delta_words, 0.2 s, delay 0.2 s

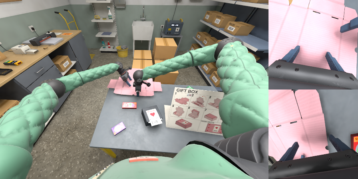R 38 631 569, 2 98 21, -9 21 -97, 105. L -42 655 704, 51 86 -11, -7 -9 -99, 89. Base. Head -13 47. Camera 674, 0 74 68, 100 0 0

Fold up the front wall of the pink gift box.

R right 1 down 17 away 11 L down 14 near 3 tipnear 1 tipleft 1 open 1 B500500500
